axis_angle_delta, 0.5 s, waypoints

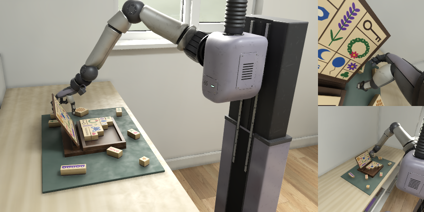R 541 -416 75, 6 -5 -100, 87 -48 8, 63, tips 13 2 105, 20 77 106, 6 77 106, -8 34 55. Base. Camera 702 812 580, -41 -84 -37, -90 43 3

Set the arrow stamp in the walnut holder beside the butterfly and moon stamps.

position: 3.8 -1.3 -2.1; rotation: 0.13 0.24 0.96 17.3; gripper: 6.3; thumb: 0.0 0.0 0.0; index: 0.0 0.0 0.0; middle: 0.0 0.0 0.0; ring: 0.0 0.0 -0.1
base: 0.0 0.0 0.0
